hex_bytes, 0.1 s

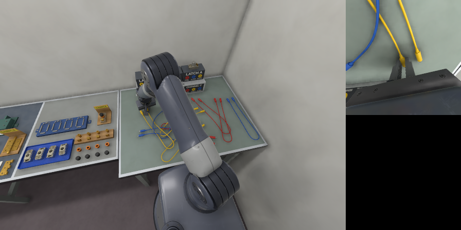R -173 739 566, -11 97 23, -91 0 -41, 13. Base. Camera 753, 0 82 58, 100 0 0

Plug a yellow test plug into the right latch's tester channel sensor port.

800800800800800800FF5800800800
